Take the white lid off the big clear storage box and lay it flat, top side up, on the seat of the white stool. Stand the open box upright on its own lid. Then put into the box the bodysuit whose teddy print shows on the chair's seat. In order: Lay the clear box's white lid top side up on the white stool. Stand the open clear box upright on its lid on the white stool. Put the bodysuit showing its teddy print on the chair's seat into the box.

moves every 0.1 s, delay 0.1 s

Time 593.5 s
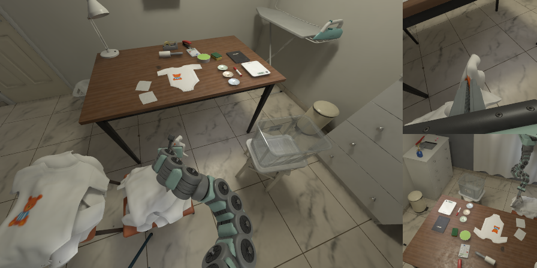C554 R461664349495574567600499508005e512629280 E460554

R537466528499493500500
R536467529500495500500
R534467532
R532467535501500500500
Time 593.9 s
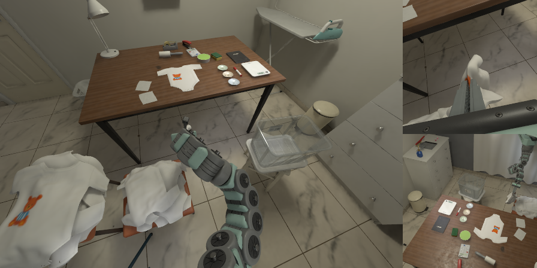C554 R477649360489575565599500517004e527618287 E460554

R526465538501503500500
R522465541501507500500e487479522
R518463543501511500500e473478524
R516463543501514500500
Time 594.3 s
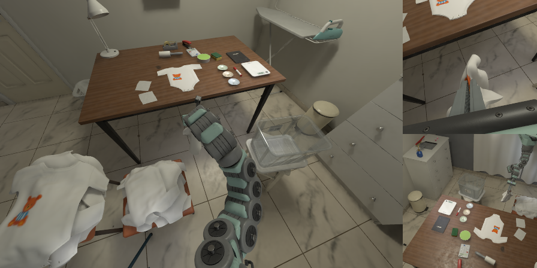C554 R489634376491575566599500513004e529607295 E460554

R516467541501515499500e456479522
R515473535501515498500e453482518
R512480524501512498500e461483511
R507487515501509499500
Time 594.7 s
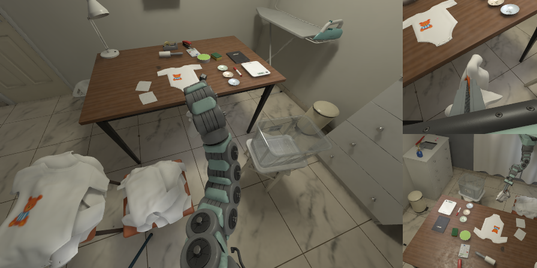C554 R495621393503575566600501495004e512598305 E460554

R504494506
hold
hold
R500500500
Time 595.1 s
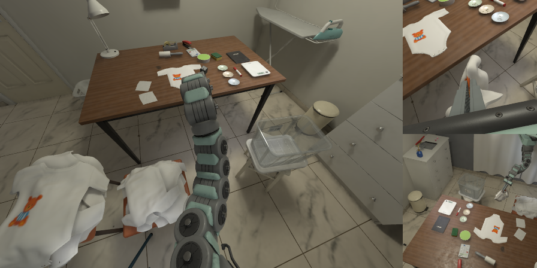C554 R497618397508574566599500487004e505595307 E460554

hold
hold
B501500496
B502500486
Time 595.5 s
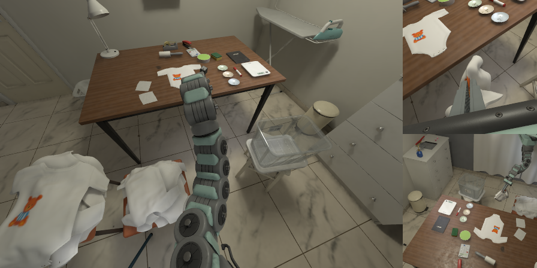C554 R497618397509574566599500487004e505595307 E460554

B504501474
B506501463
B507501453
B508501443
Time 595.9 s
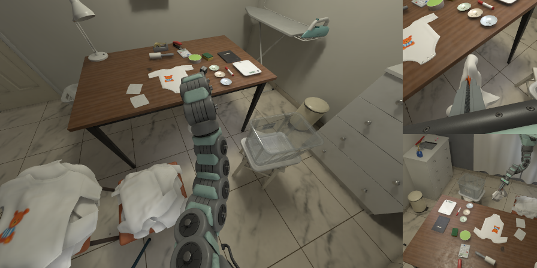C554 R497618397509574566599500487004e505595307 E460554

B510501436
B511501430
B512501426
B512501424
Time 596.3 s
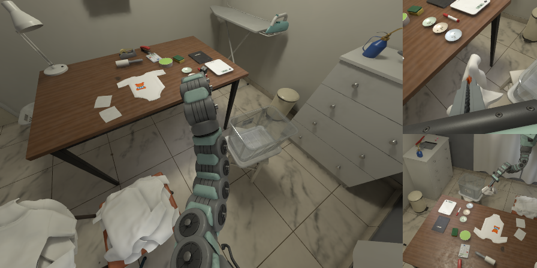C554 R497618397508574566599500487004e505595307 E460554

B512501424
B511501425
R500500500500501499500 B511501428
B510501433
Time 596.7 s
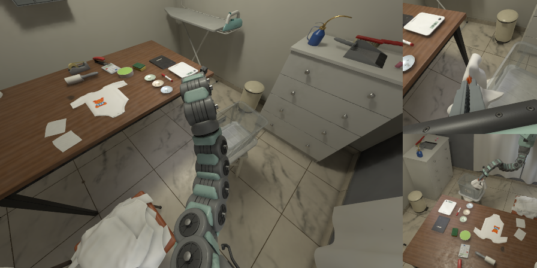C554 R497618397508574566599500487004e505595307 E460554

B509501440
B508501448
B507501457
B505500468
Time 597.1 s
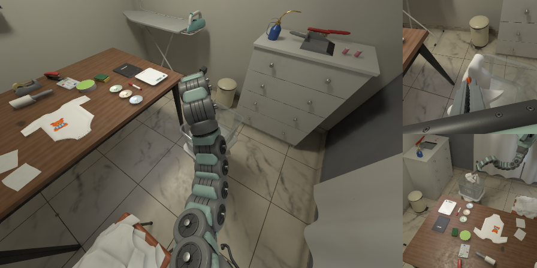C554 R497618397509574566599499487004e504595307 E460554

B503500479
B501500490
hold
hold
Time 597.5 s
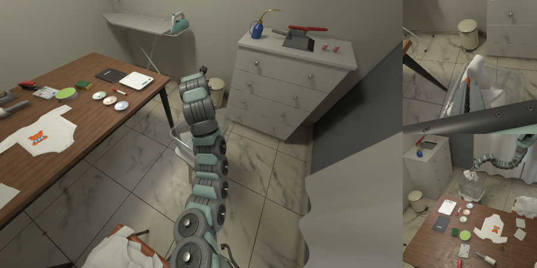C554 R497618397509574566599499487004e504595307 E460554

hold
hold
hold
hold
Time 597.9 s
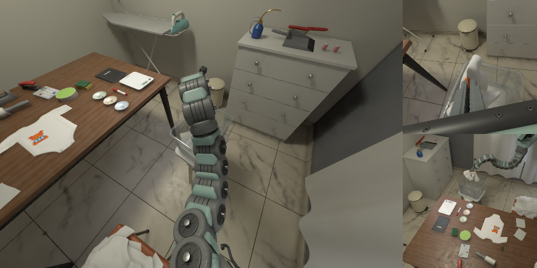C554 R497618397509574566599499487004e504595307 E460554

hold
hold
hold
hold
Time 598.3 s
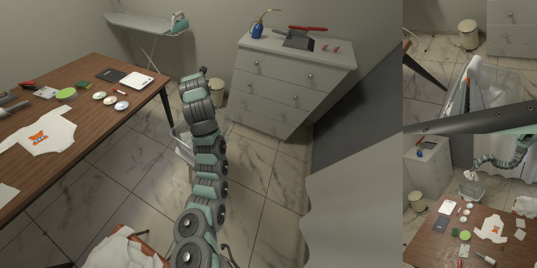C554 R497618397509574566599499487004e504595307 E460554

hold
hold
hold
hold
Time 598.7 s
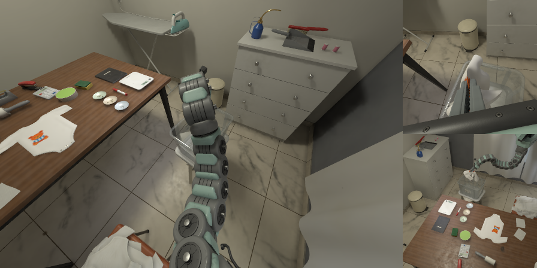C554 R497618397509574566599499487004e504595307 E460554

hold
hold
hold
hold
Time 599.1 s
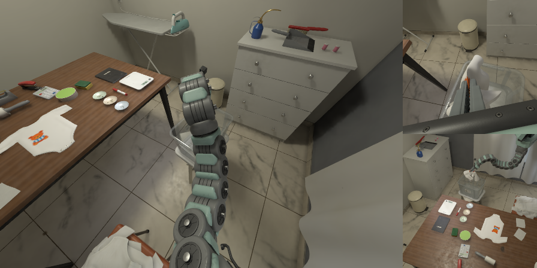C554 R497618397509574566599499487004e504595307 E460554

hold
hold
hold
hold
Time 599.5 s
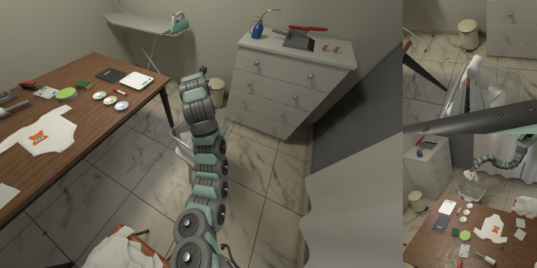C554 R497618397509574566599499487004e504595307 E460554

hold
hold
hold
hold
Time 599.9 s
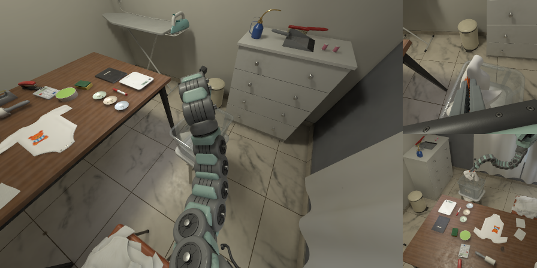C554 R497618397509574566599499487004e504595307 E460554

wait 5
R503503501
R506507501500501500500
R509516502500502501500
R509526502499502501500
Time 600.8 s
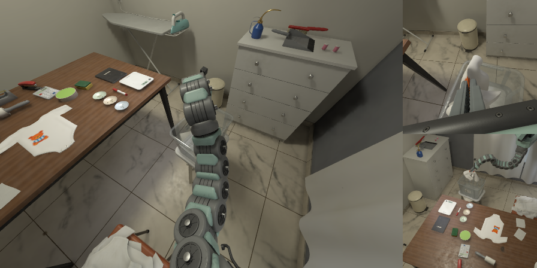C554 R499619398510575566599499486004e505596306 E460554

R506537503498501501500
R503544503498500501500
R502550502497500501500
R501552501497500500500
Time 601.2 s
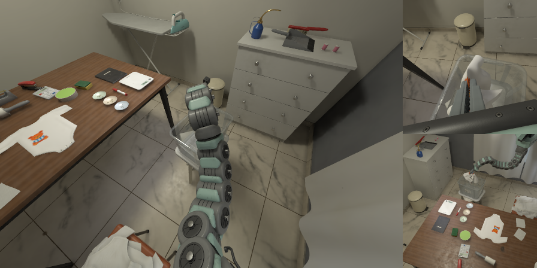C554 R501633399510576564599500485004e508604306 E460554

R500551503498501500500
R500551502498501501500e499531499
R500551502497500501500
R501552502497500501500
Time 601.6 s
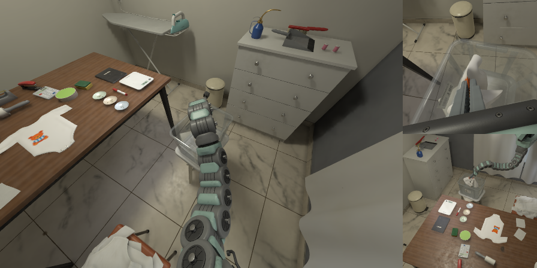C554 R501655400509579561599500485004e508616305 E460554

R500551503497500501500
R500550503498500500500
R500551503498500500500
R499550502498500500500
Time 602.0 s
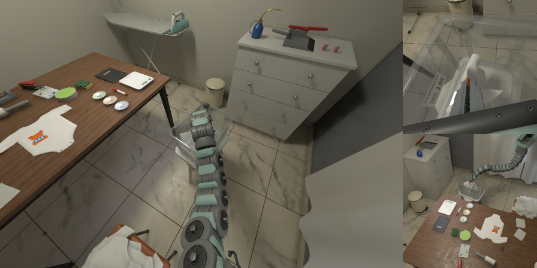C554 R502677401508582556599500485004e505625305 E460554

R501546502498501501500
R501541502498501500500
R501529501498500500500
R499518501499500500540
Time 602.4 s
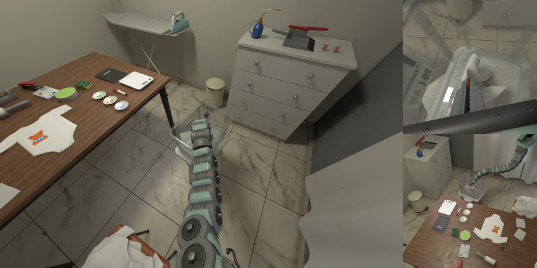C554 R502697402508584553599500485004e500630307 E460554

R500509501500500500540
R500502500500500500540
R500500499500500500540
R500500500500500500537
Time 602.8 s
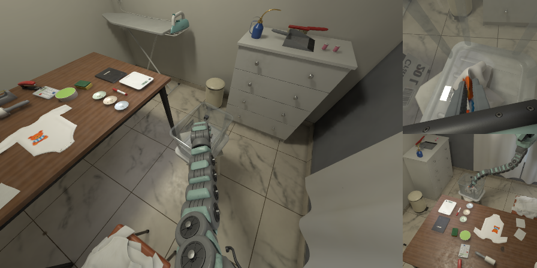C554 R502702402508585553599500485018e499631308 E460554

hold
hold
hold
hold
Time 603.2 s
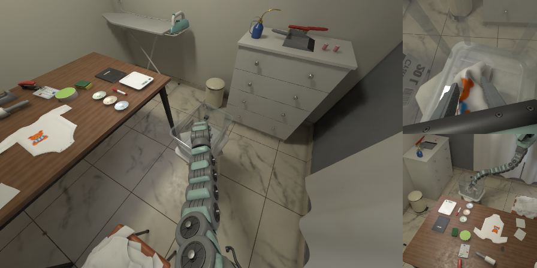C554 R502702402508585553599500485044e499631308 E460554

hold
R500499500
R500494499
R500487498501500500500
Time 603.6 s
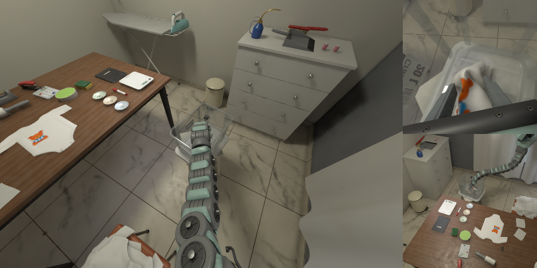C554 R502702402508585553599500485055e499631308 E460554

R500476498503500500500
R500467496503500500500
R499458494504500499500
R498452493504500499500
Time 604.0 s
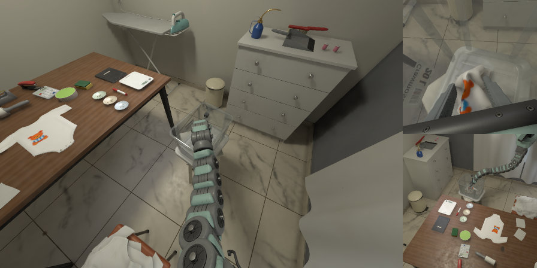C554 R502693401508583555599500485055e503631305 E460554

R498449493504500500500
R498449494504500500500
R500448494504500499500
R499449494504500499500e510478498
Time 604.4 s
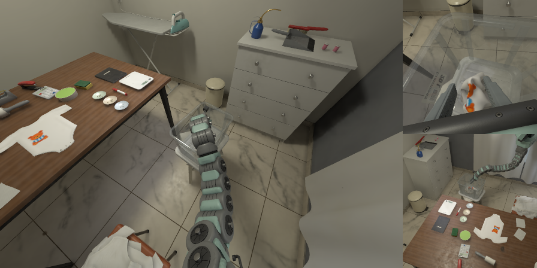C554 R501672397509579560599500485055e510627301 E460554

R499454495504500500500
R500463496503500499500
R500474498502500500500
R499480499
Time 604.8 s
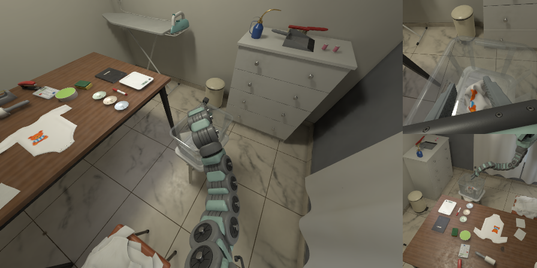C554 R501653395510575565599499485055e514620300 E460554

R501491499
hold
hold
R500500500
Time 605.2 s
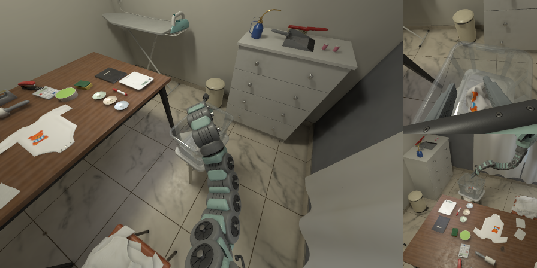C554 R501648394510575566599500485055e514617301 E460554

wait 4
R501499500
hold
hold
hold
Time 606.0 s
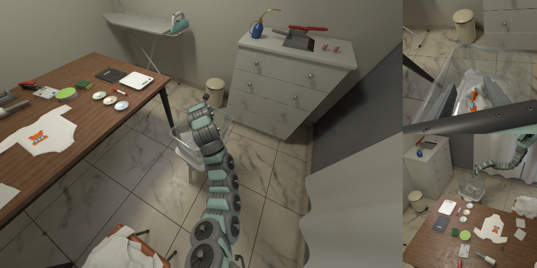C554 R501648394510575566599500485055e514617301 E460554

R499500500501500500500
hold
hold
R501500500
hold
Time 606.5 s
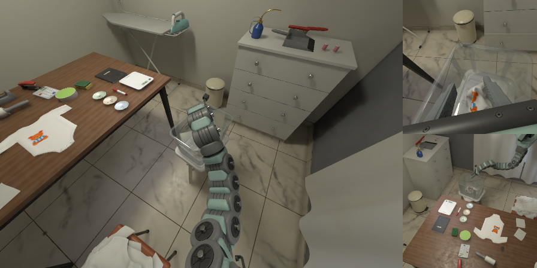C554 R501648394510574566599500485055e515618301 E460554

hold
hold
hold
hold
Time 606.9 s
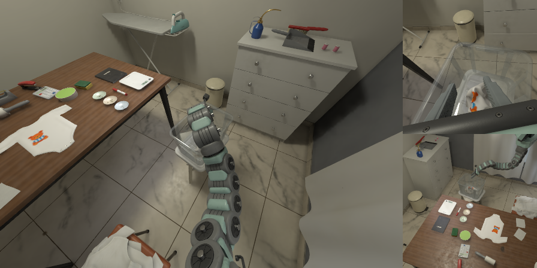C554 R501648394510574566599500485055e515618300 E460554

hold
hold
hold
hold
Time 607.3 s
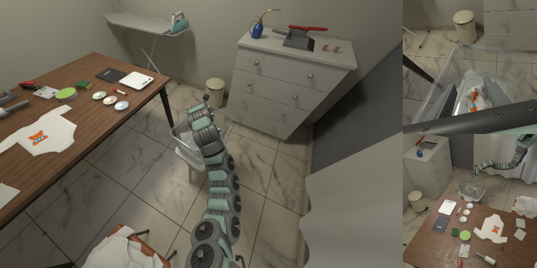C554 R501648394510574566599500485055e515618301 E460554

done
